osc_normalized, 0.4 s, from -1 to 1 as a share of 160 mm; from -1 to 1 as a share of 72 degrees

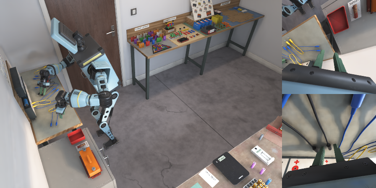R 502 -248 19, 44 36 -82, -63 78 0, 30. L 417 377 233, 20 -16 -97, 61 79 0, 30. Base. Camera 435 1616 1432, -37 -63 -68, -85 52 -2

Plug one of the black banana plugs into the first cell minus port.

[-0.001, 0.001, -0.020, 0.000, 0.000, 0.000, 1.00, 0.000, 0.000, 0.000, 0.000, 0.000, 0.000, 0.45, 0.000, 0.000, 0.000]
